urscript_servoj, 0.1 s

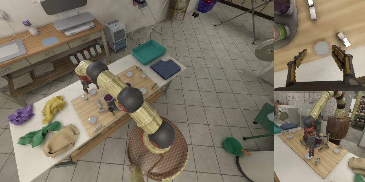R joints -13 58 17 55 0 50 28, 773 168 69, -2 -1 -100, 26 97 -1, 96. Torso joints 327. Camera 38 154 1003, 41 -31 -85, -59 -80 1
servoj([-0.2226, 1.0200, 0.2979, 0.9615, -0.0027, 0.8742, 0.4882])
rq_move(69)
set_torso([0.327])

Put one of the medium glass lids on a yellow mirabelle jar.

servoj([-0.2297, 1.0429, 0.2932, 0.9391, 0.0022, 0.8610, 0.4880])
